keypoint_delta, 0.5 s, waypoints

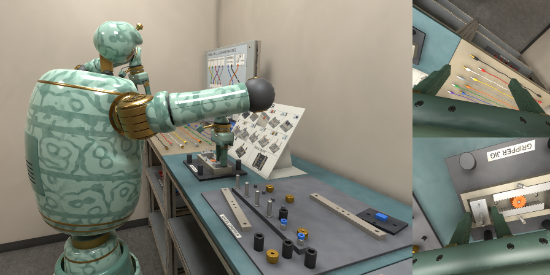R 60 331 968, -1 100 0, -35 0 94, 37. L -305 115 1269, 16 98 13, -65 0 76, 110. Base. Camera 388, 0 24 97, 100 0 0

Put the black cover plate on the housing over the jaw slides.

R522445479488500502502498507 L500500500
